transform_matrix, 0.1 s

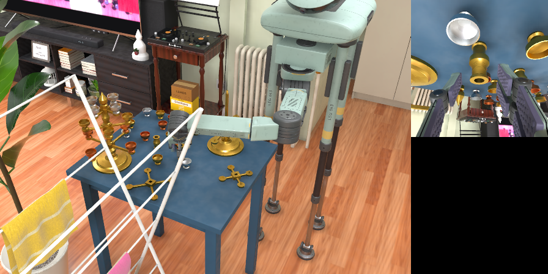R 605 -325 85, -52 -31 -80, 51 -86 0, 49. Base. Camera 1770 406 1044, -73 -39 -56, -47 88 0
matrix: 0.685 0.510 -0.520 0.605 0.405 -0.860 -0.310 -0.325 -0.605 0.002 -0.796 0.085; gripper: 0.049
base: 0.000 0.000 0.000

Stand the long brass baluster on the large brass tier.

matrix: 0.686 0.510 -0.519 0.600 0.405 -0.860 -0.310 -0.328 -0.605 0.002 -0.796 0.073
